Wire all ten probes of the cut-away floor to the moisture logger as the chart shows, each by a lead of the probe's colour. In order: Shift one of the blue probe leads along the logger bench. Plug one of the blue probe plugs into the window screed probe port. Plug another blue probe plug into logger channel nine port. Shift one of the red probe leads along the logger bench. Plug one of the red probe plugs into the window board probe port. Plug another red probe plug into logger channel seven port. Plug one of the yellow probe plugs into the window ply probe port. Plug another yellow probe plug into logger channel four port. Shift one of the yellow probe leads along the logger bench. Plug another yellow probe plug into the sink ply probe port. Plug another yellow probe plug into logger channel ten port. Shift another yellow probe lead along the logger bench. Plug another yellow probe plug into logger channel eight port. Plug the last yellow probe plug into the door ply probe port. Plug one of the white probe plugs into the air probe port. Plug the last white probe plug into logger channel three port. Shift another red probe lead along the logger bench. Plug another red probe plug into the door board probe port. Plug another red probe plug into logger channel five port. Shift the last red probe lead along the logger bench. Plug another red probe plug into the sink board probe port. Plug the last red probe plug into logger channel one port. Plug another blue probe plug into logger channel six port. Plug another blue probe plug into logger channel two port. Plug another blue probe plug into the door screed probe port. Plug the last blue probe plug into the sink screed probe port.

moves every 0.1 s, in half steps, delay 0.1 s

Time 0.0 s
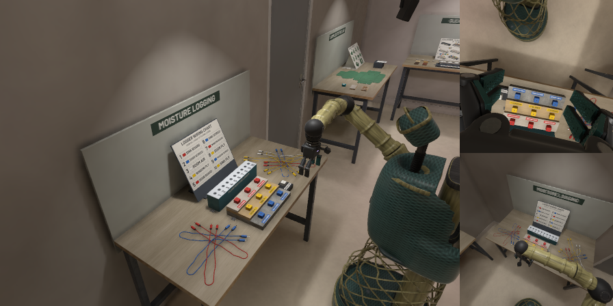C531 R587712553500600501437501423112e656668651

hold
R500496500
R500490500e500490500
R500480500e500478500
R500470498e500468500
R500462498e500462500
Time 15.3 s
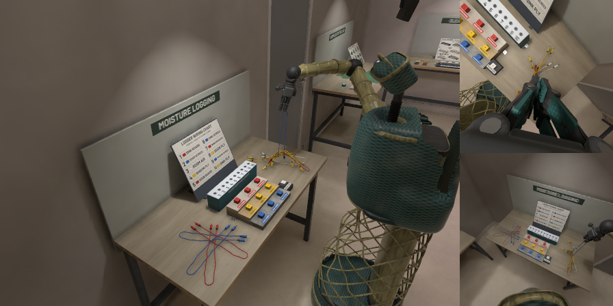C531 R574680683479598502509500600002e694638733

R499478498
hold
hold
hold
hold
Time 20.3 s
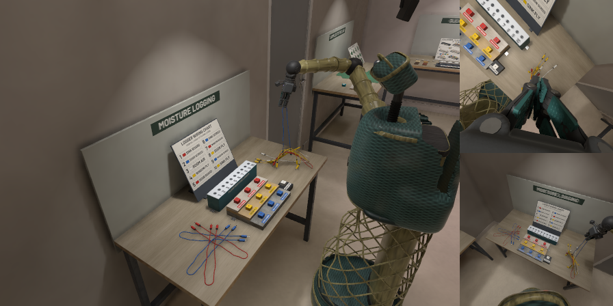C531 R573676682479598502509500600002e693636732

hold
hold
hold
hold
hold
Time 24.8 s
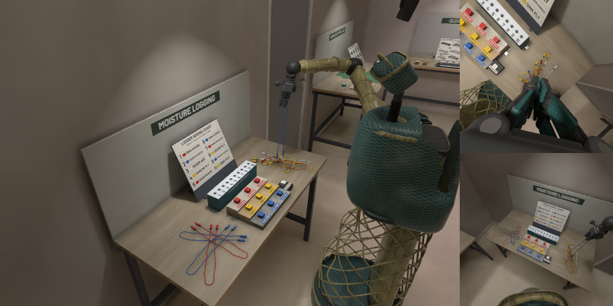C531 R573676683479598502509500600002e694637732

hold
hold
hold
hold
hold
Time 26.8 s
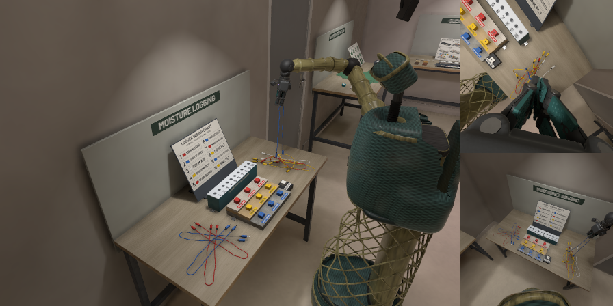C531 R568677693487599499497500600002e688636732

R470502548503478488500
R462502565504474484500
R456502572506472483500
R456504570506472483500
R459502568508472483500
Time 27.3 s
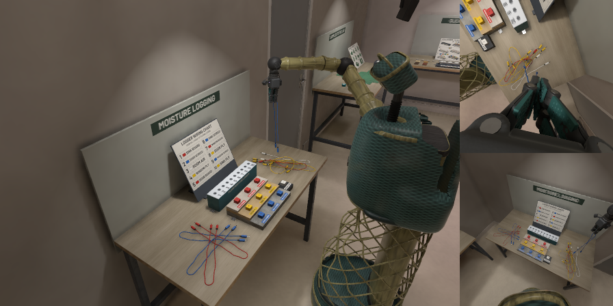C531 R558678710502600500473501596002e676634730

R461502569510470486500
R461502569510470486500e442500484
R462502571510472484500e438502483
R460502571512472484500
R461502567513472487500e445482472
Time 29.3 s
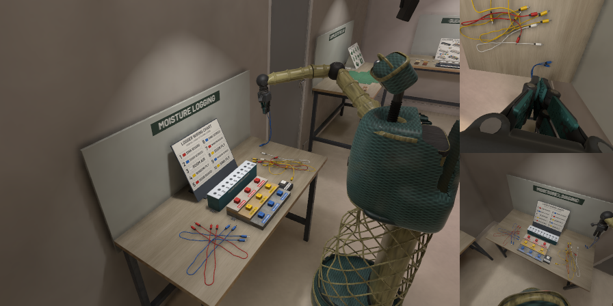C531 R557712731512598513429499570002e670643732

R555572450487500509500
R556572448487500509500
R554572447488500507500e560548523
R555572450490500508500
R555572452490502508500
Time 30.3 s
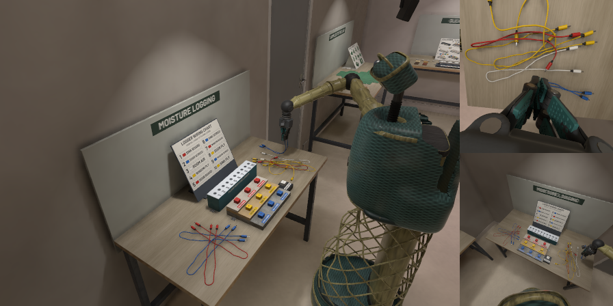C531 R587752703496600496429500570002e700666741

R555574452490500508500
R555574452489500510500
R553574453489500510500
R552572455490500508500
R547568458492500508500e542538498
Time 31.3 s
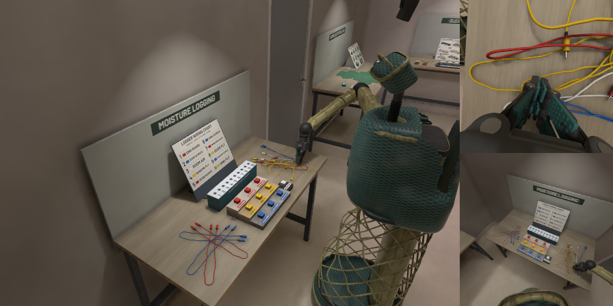C531 R607782684486598485429500570002e717681741

hold
hold
hold
R500500498
R501498496
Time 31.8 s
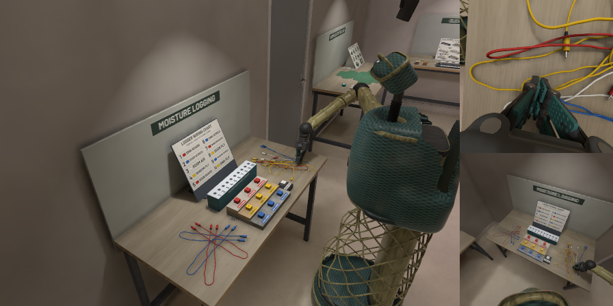C531 R607782684486598485429500570002e717681741

hold
hold
hold
hold
hold
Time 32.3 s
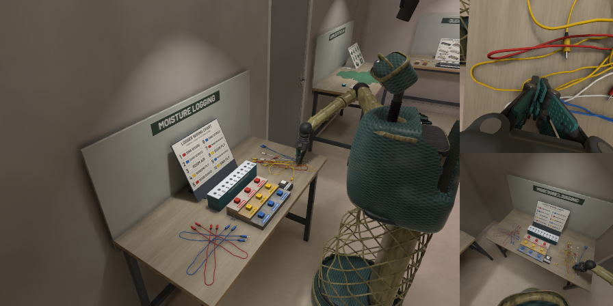C531 R607782684486598485429500570002e717681741

hold
R500498498500508500500
R500498498500516500500
R502498499500526500500
R503498497500534500500
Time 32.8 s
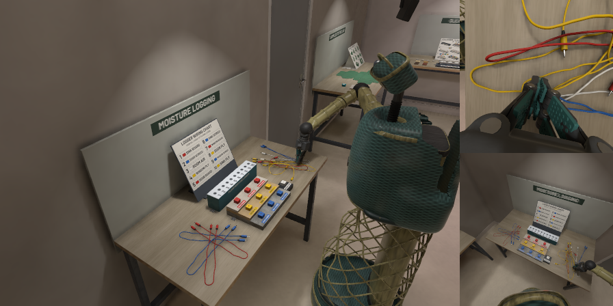C531 R608782684484598487438500578002e718682740

R503498497500538500500
R503500497500538500500
R504500499500536500500
R504498499500536500500
R504498499500538500500
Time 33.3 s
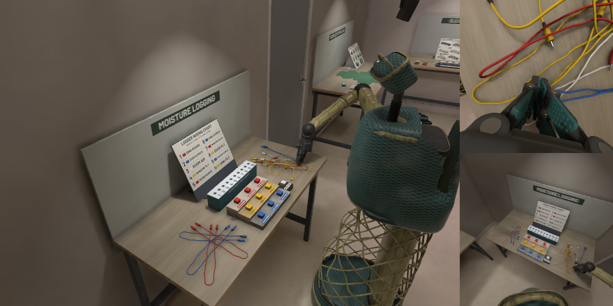C531 R609782684480598493469500595002e720682740

R504498499500538500500
R506498499500536500500
R506498499500536500500
R507498498500538500500
R507500498500538500500
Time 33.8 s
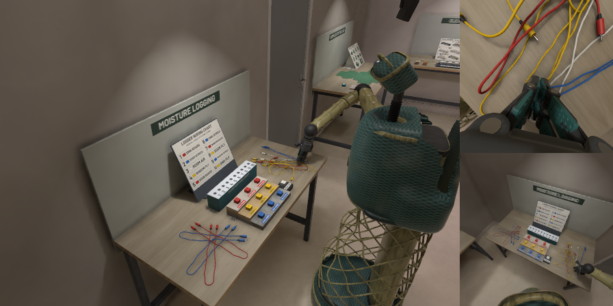C531 R610781684479598500505501600002e720683740

R506500499500538500500
R508498500500536500500
R509498498500536498500
R509498498500536498500
R506498499500534500500
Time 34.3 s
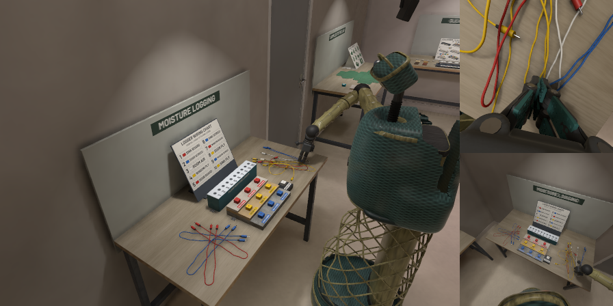C531 R613781684481598508539500592002e719683740

R507500498500530500500
R507500498500524500500
R504498499502518500500e498504501
hold
hold
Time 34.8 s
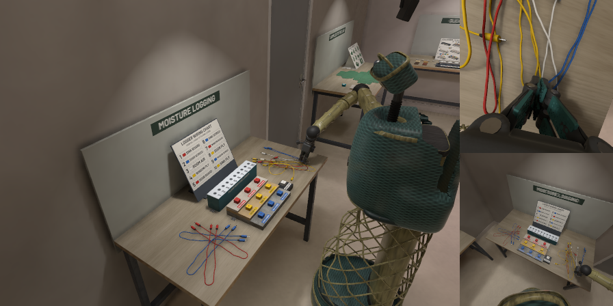C531 R614781684482598512557500582002e718683741

hold
hold
hold
hold
hold
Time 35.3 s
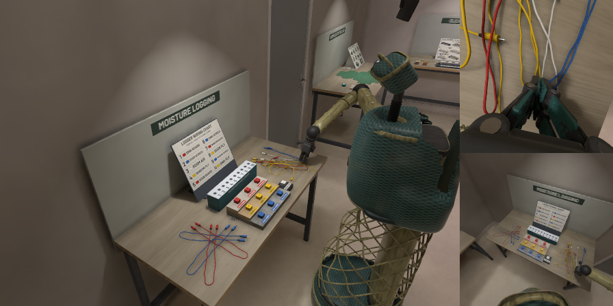C531 R614781684482598512556500583002e718683741

hold
hold
hold
hold
R500500498500500500516
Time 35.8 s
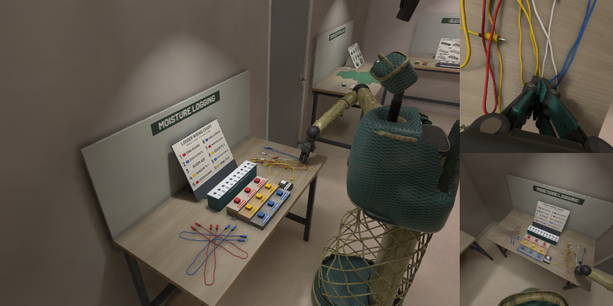C531 R614781684482598512556500583002e718683741

hold
hold
hold
R500488500
R498468500
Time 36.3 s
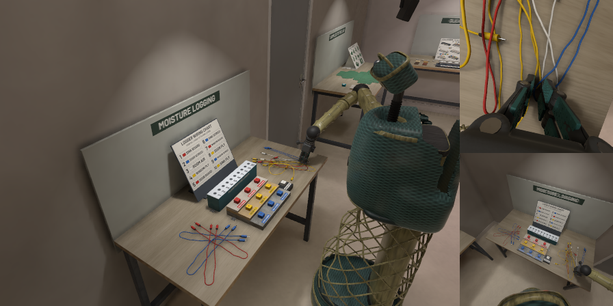C531 R614780684482598512556500583018e718683740

R490450508
R473440524503502503500
R454446544506502508500
R438470561509500513500
R429490571510500517534
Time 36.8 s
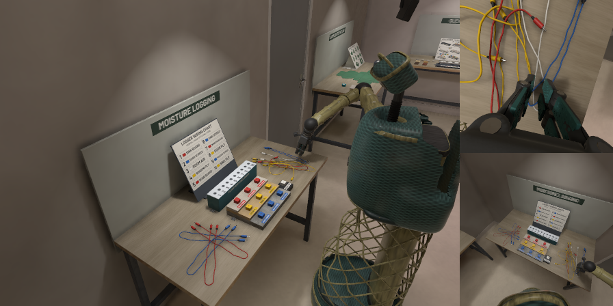C531 R605768693477596516557500582018e720681740

R424496574513500522500
R425496572517500525500
R425494572520502528500e487510503
R426496575523502532500e489512502
R428500575524500537500
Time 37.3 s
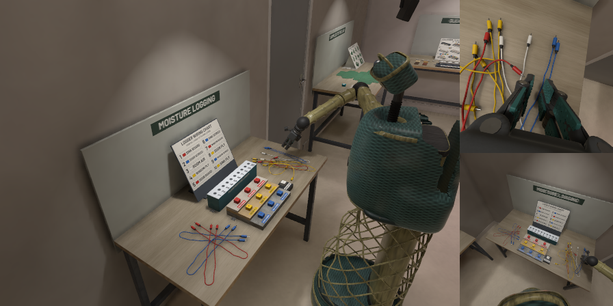C531 R585767714457585531558500582039e715681741

R426504575527500542500
R429512571530500544500
R435518564530500544500
R446526555527500540500
R460528540524500535500
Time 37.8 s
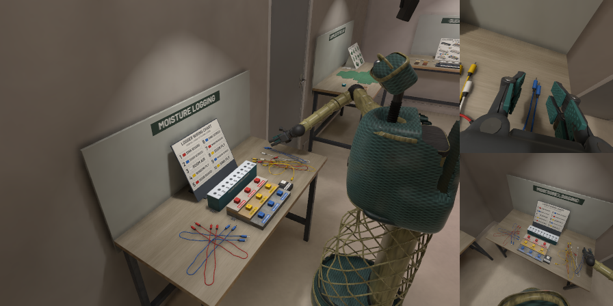C531 R566771734431553549558500581052e707686742

R473526526518498527500
R485520513512498519500
R495510503
hold
hold
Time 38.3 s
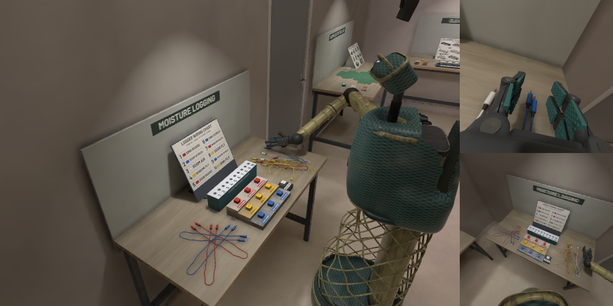C531 R563775738424538553558501582052e703690742

hold
hold
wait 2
R489506503496500491468
R477512511490500483500
R467512517485500478500
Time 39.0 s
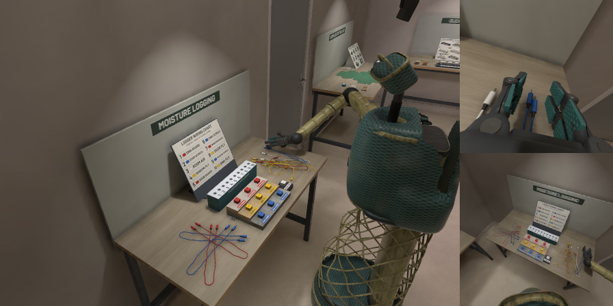C531 R560776739427544552558500582026e700689742

R465510518483498475500
R465508518484498473500e461474499
R465510516484500473500e453470499
R472514512486500480500
R480518507491500486500
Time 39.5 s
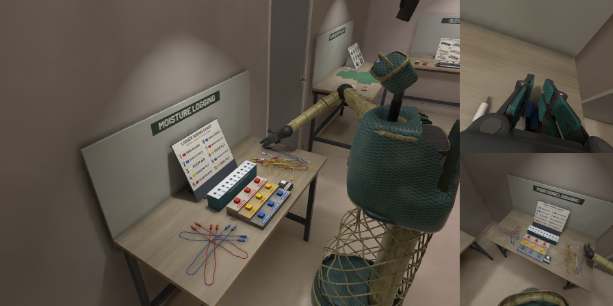C531 R551780744438566543557500582020e689681742

R491520504494500492500
R498514501
hold
hold
hold
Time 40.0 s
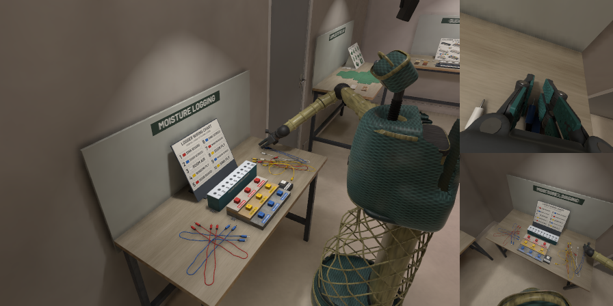C531 R550783745441569541557500582020e686681742

R500500498502500500480
hold
hold
hold
R496500493
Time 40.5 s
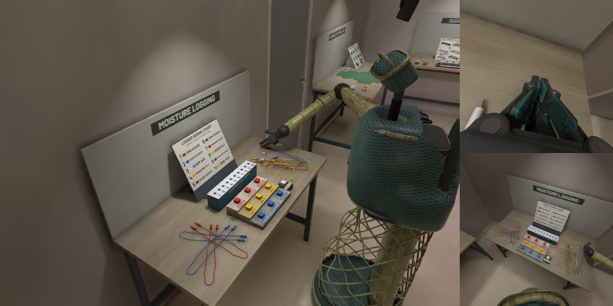C531 R550783745441569541557500582002e685681742

R490500483
R483500475
R482500473
R486500480
hold
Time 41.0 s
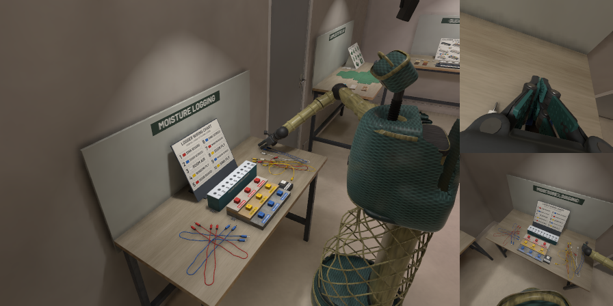C531 R546784740441569541557499582002e681681741

R499498498498500500518
hold
hold
hold
hold
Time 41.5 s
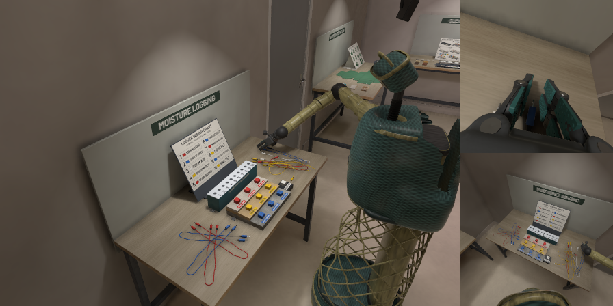C531 R546783740441570541557500582024e681681741

hold
hold
hold
R500498500
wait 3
R508500494506498508500e522522503
R517500490511496515500
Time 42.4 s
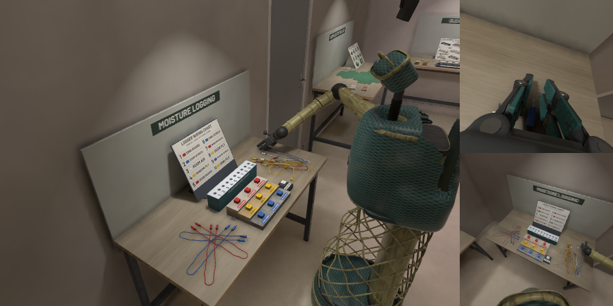C531 R546783740440569541557500582024e682683742

R526500488514496520500
R528500486515498522500
R525502483515498524500
R525502483515496524500
R524502487514496520500
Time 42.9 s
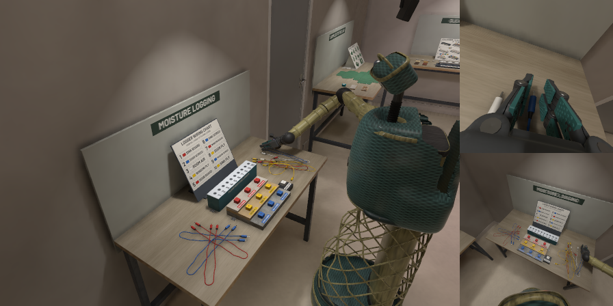C531 R553783736427550547554500584024e692692742

R519504490510496517500
R512504493507498512500
R508504494
R505504495502500500500
hold
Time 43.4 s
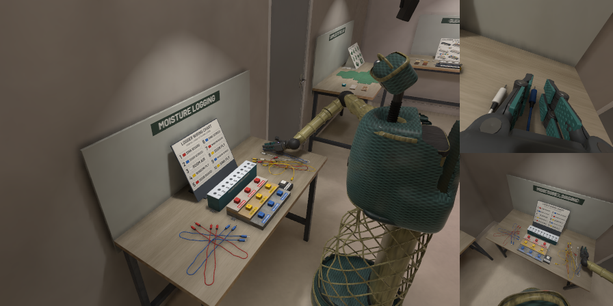C531 R556784734421537549553500585024e695695742

hold
hold
R502504499500498498476
hold
hold
hold
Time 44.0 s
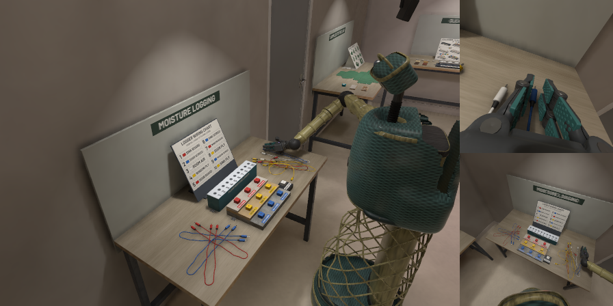C531 R556784734421537549552500585012e695696742

hold
hold
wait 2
R502480499
R501452494
R501420486499494498500
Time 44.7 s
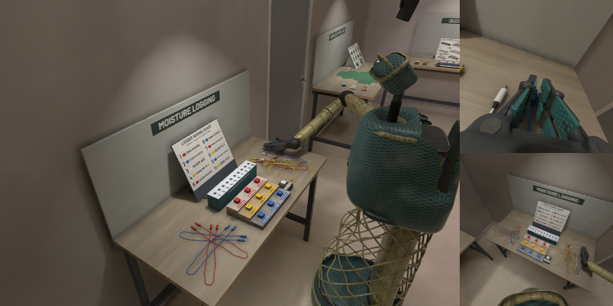C531 R557779734421537549552499585012e698694742

R501400478495486495500
R501392469494480490500
R499396461495478488500
R500404449495478486500
R499410436495480486500
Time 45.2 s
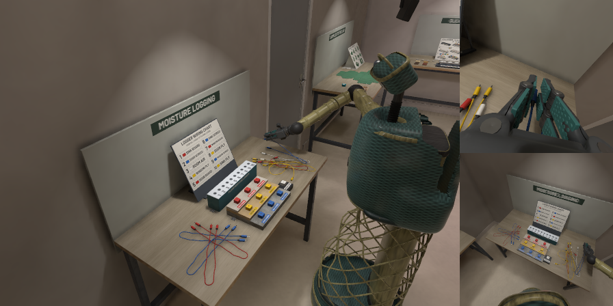C531 R557752725418546533537499593012e711683741

R501426418494480484500
R503444404495480480500
R501460395495480478500
R500472389495482476500
R503480387495482476500e443456498
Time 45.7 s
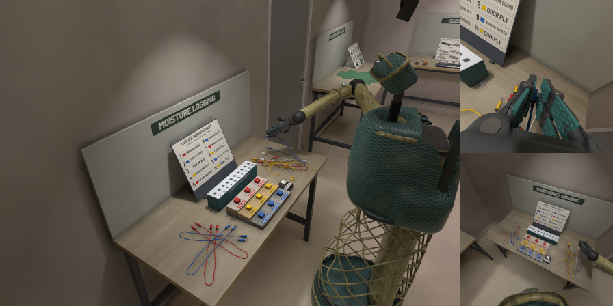C531 R557737699423562516520499598012e706672741

R503484385496482474500e431452496
R501490385497484470500e414444491
R499494385497484470500e401436482
R500496383497486468500e393430476
R499498385498486467500e384430468
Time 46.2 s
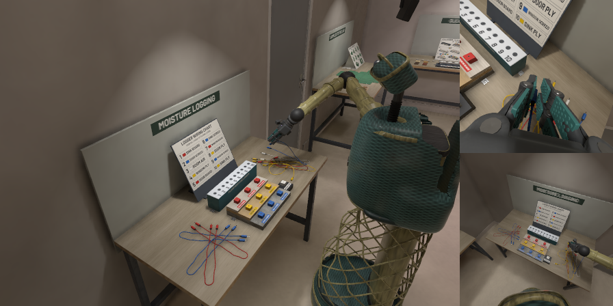C531 R557735669440580504506499600012e683657738

R499502385500486465500e377432458
R499506385501488463500e371436448
R501510385501490463500
R501512385501490461500
R501516387501490461500
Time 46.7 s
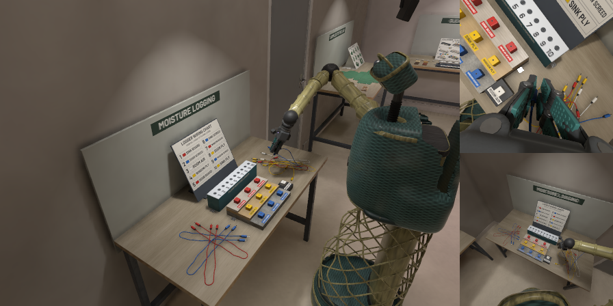C531 R557736638469595499495499600012e649640724

R501520385504490460500e366478418
R500528389504492458500
R500534391504492458500
R501544395504494458500
R503552404506494458500
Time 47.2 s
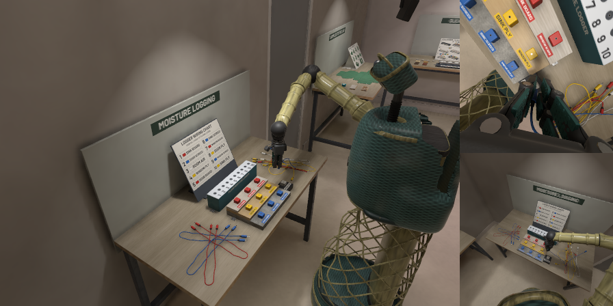C531 R557745609508600502487499599012e613639700

R503560420506494460500
R502562439505496464500
R501556461505498472500e440558448
R501544480504498483500e462546468
R500524492502500492500
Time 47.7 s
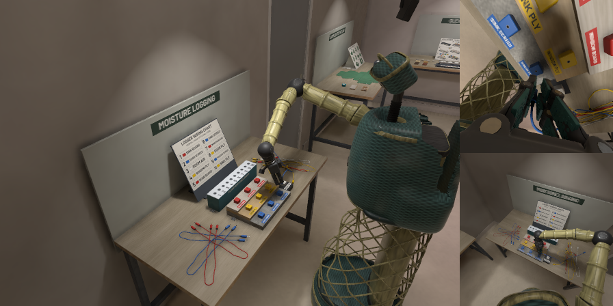C531 R557760594537592507483499599012e592653683

R500506498
hold
hold
hold
hold
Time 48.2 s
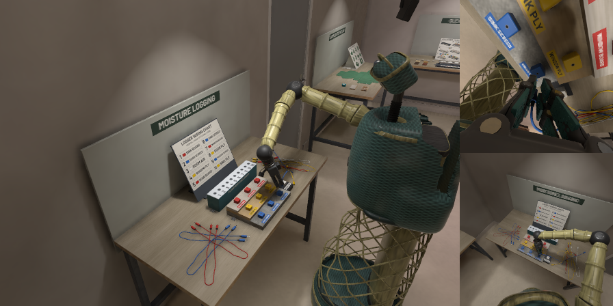C531 R557761594538592507483499599012e591653682

hold
hold
hold
hold
hold
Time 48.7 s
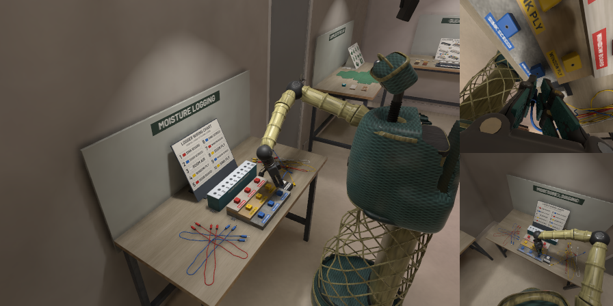C531 R557760594538592507483499599012e591653682

hold
hold
hold
R494506499
R487514495498500500500
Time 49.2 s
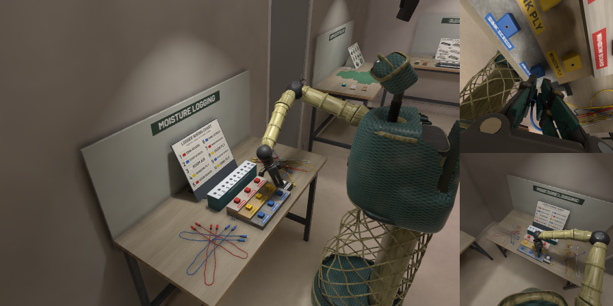C531 R557761594538592507483499599012e591654682

R485520494
R487522495
R491520496
R499516498
R500512500
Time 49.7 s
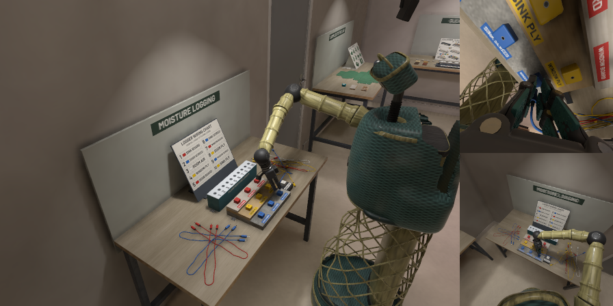C531 R554766593538592506483500599012e589658680

R500508500
R500508500
R500508500
hold
hold
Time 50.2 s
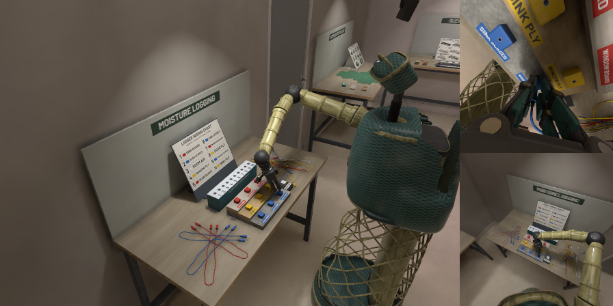C531 R554768593538592506483500599012e588659680

hold
R500506500
R500510500
R500514500
R500516500
R500514500
